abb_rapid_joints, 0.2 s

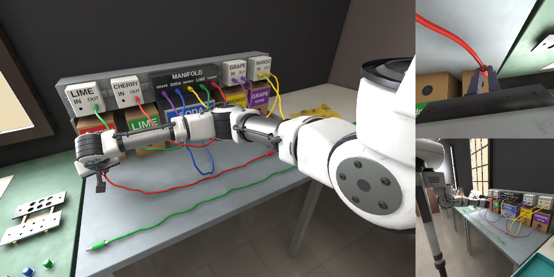R joints 4 75 -90 87 37 -77 76, 808 390 64, 63 13 -77, -20 98 0, 14. Torso joints 644. Base. Camera 184 253 499, 77 -34 -54, -43 -90 -5
MoveAbsJ [4.3,74.8,-90.1,86.9,36.5,-77.4,76.0], vmax, fine, tool0;
g_MoveTo 13.8;
Set_torso [644.1];
Set_base [0.0,0.0,0.0];

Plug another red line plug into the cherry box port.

MoveAbsJ [-1.5,75.1,-88.0,75.5,35.8,-80.6,80.9], vmax, fine, tool0;
g_MoveTo 0.4;
Set_base [0.1,0.0,0.0];
